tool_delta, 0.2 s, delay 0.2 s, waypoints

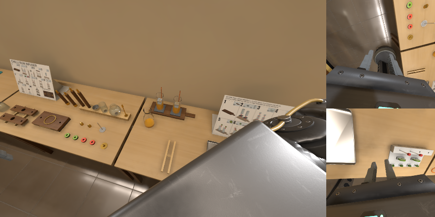R 507 673 175, 20 98 0, 97 -20 10, 24. L -568 452 122, 0 100 0, 70 0 71, 42. Base. Head -30 51. Camera 835, 0 78 63, 100 0 0

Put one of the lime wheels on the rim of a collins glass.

R401590562491488425500 L501500501 B500500500
